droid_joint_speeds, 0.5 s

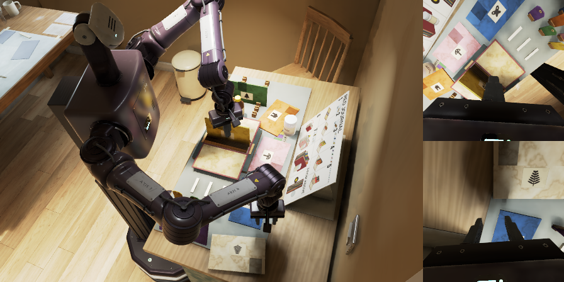R joints 87 36 -105 80 -73 0 39, 536 -212 84, 0 0 -100, -100 -9 0, 46. L joints 122 23 -113 119 -67 21 -61, 385 59 240, 0 0 -100, -91 -42 0, 0. Torso joints 823. Base. Camera 515 -699 1185, -15 60 -79, 99 12 -10

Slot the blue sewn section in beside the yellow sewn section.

[-0.03, -0.39, -0.07, -0.43, 0.06, 0.11, 0.53, 0.58, -0.30, -0.73, -0.09, -0.54, 0.23, -0.12, -0.49, 1.00, 0.002, 0.000, 0.000, 0.000]
